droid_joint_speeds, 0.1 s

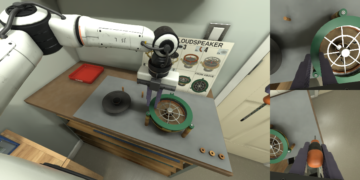R joints 141 51 -117 98 -58 101 71, 416 -286 292, 0 0 -100, -48 -88 0, 29. L joints 105 16 -100 94 -76 84 -107, 434 21 117, 0 0 -100, -7 -100 0, 21. Torso joints 385. Base. Head 15 45. Camera 149 21 476, 68 18 -71, 26 -97 0

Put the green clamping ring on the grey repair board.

[0.00, 0.00, 0.00, 0.00, 0.00, 0.00, 0.00, 0.85, 0.04, 0.00, 0.03, -0.01, 0.04, 0.05, -0.01, 0.93, 0.000, 0.000, 0.000, 0.00, 0.00, 0.00]
